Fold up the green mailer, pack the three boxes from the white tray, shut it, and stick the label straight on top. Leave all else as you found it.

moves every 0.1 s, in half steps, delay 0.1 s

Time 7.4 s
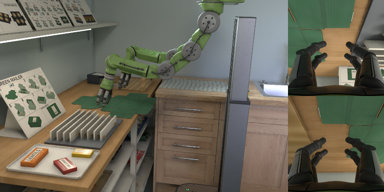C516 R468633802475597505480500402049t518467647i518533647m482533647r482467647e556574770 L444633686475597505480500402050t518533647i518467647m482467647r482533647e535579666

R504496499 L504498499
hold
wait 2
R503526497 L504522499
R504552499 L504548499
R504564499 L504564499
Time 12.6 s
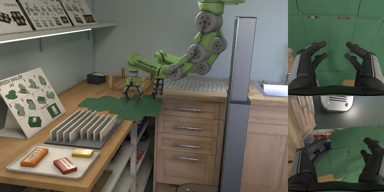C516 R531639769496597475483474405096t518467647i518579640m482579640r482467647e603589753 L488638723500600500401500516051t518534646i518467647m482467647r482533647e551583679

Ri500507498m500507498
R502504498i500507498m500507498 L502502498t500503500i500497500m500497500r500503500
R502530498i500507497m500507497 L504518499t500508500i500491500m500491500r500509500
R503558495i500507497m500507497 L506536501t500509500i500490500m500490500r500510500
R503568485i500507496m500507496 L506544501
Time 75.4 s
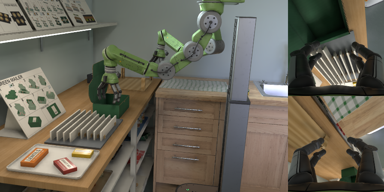C516 R529607823484599494568507427059t518462646i518537647m482538647r482463646e589569771 L455621660496600499586503448082t518549647i518451647m482451646r482549647e533577657

L492500451503448495500
L495500468502468498500
L499500486500486500500
hold
hold
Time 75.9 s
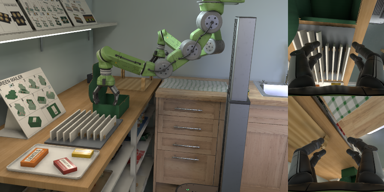C516 R529607822484599495568507427059t518462646i518537647m482538647r482463646e589569771 L453621650500600500599500484082t518549647i518451647m482451646r482549647e529575652

L504496501500500500500
hold
L502498500
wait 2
R504496499
hold
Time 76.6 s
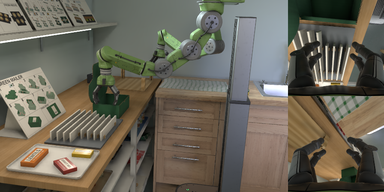C516 R529607823484599495568507427059t518462646i518537647m482538647r482463646e588569771 L453621650500600500599500485082t518549647i518451647m482451646r482549647e528574652

hold
hold
hold
B501504500
B504511500
R501498496 B507519500
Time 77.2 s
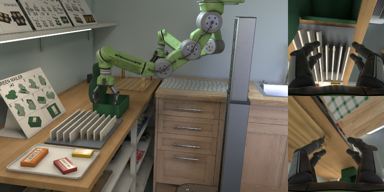C516 R529607822484599494568507427059t518462646i518537647m482538647r482463646e588568771 L453621650500600500599500485082t518549647i518451647m482451646r482549647e528575652

B509527500
B511534500
B514542501
B516548501
B517553501
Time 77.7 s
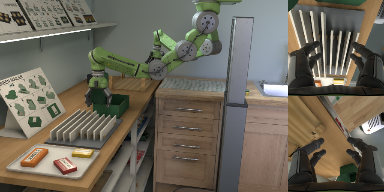C516 R520607806484599494568507427059t518462646i518537647m482538647r482463646e580568757 L443621634500600500599500485082t518549647i518451647m482451646r482549647e520574638

B519557500
B520561500
B521564500
B522566501
B522567501
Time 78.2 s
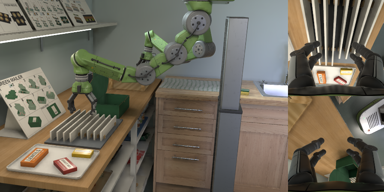C516 R503607778484599494568507427059t518462646i518537647m482538647r482463646e564568730 L427621606500600500599500485082t518549647i518451647m482451646r482549647e504574611

B522567501
B521566501
B521564501
B520560500
B519556500
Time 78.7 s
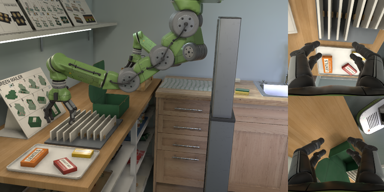C516 R484606746484599495568507427059t518462646i518537647m482538647r482463646e546568698 L408621573500600501599500485082t518549647i518451647m482451646r482549647e486575579

B517551500
B515546501
B513539501
B511532500
B508525500
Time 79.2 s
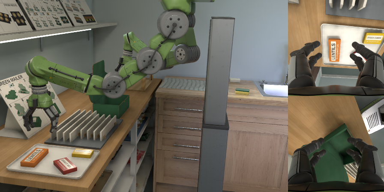C516 R471606724484599495568507427059t518462646i518537647m482538647r482463646e532568675 L395621551500600501599500485082t518549647i518451647m482451646r482549647e472575556

B505517500
B503509500
hold
hold
hold
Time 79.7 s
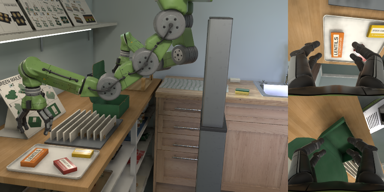C516 R468606719484599495568507427059t518462646i518537647m482538647r482463646e528568668 L392621546500600501599500485082t518549647i518451647m482451646r482549647e468575549

hold
hold
R501498496
hold
hold
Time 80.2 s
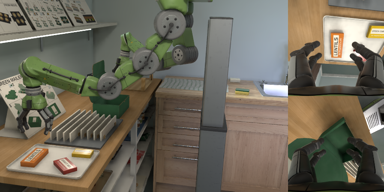C516 R468606719484599494568507427059t518462646i518537647m482538647r482463646e528568668 L392621546500600500599500485082t518549647i518451647m482451646r482549647e468574549

hold
hold
hold
hold
hold
hold
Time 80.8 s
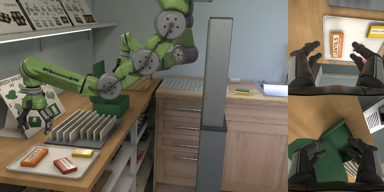C516 R468607719484599494568507427059t518462646i518537647m482538647r482463646e528568668 L392621546500600500599500485082t518549647i518451647m482451646r482549647e468574549

hold
L505538495t500496500i500505500m500505500r500495500
L506578491
L506598489t500496500i500505500m500505500r500495500
L504592489i500504500m500503500r500496500
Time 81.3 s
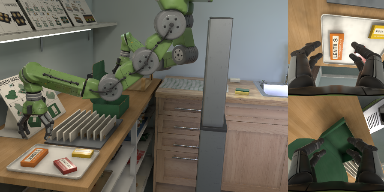C516 R468607719484599494568507427059t518462646i518537647m482538647r482463646e528568668 L393631545500600500599500485075t518545647i518454647m482455646r482545647e470577548

L504574491t500498500m500502500
L503548495t500501500m500502500
L504522499t500495500i500509500m500510500r500491500
L504506499t500498500i500501500m500501500r500499500
Li500499500r500501500
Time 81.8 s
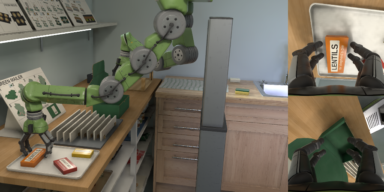C516 R468607719484599494568507427059t518462646i518537647m482538647r482463646e528568668 L393645544501600500599500485069t518544647i518459647m482459646r482541647e470578548

Lt500501500
L502500500t500497500i500504500m500504500r500496500
L502502500t500495500r500495500
L502504500
Lt500495500i500505500m500505500r500495500
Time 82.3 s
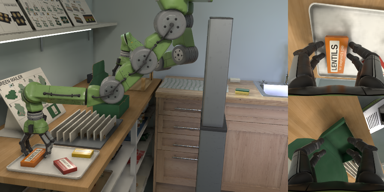C516 R468606719484599494568507427059t518462646i518537647m482538647r482463646e528568668 L393645544500600500599500485062t518539647i518462647m482462647r482538647e470578548

Lt500495500i500505500m500505500r500495500
Lt500495500i500505500m500505500r500495500
Lt500499500i500501500m500501500r500499500
Lt500493499i500511498m500511498r500489498
Lt500486497i500521495m500521495r500479495
Lt500481495i500527492m500527492r500473492
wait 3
L504496499
hold
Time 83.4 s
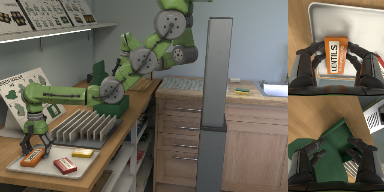C516 R468606719484599494568507427059t518462646i518537647m482538647r482463646e528568668 L393646544500600500599500485050t518533646i518467646m482467646r482533646e470578548

L502496500
hold
hold
hold
L502454500500522500500
L504412499500544500500
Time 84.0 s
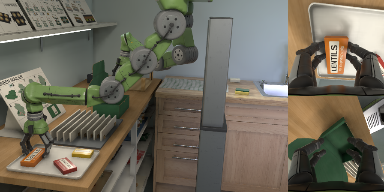C516 R468607719484599494568507427059t518462646i518537647m482538647r482463646e528568668 L393643544500600501598500480050t518533646i518467646m482467646r482533646e471578548

L507394503498554500500
L514404509498556498500
L526424525500556498500
L541450541500556498500
L559474557500556498500
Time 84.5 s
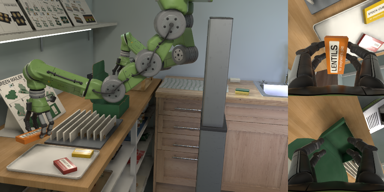C516 R468606719484599494568507427059t518462646i518537647m482538647r482463646e528568668 L397623547499600500580501440050t518533646i518467646m482467646r482533646e472577549

L571490569500556498500
L579498576500558498500
L579500576500556498500
L577500576502556498500e562500522
L577500576502556498500e563488518
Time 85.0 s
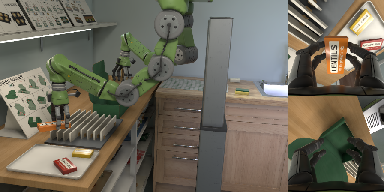C516 R468607719484599494568507427059t518462646i518537647m482538647r482463646e528568668 L417621567499600500537500407050t518533646i518467646m482467646r482533646e490583556

L579500576500556498500e562488516
L578500574500556498500e558494513
L576500574502556498500e553492510
L574500571502554498500e546492507
L553500550500538500500
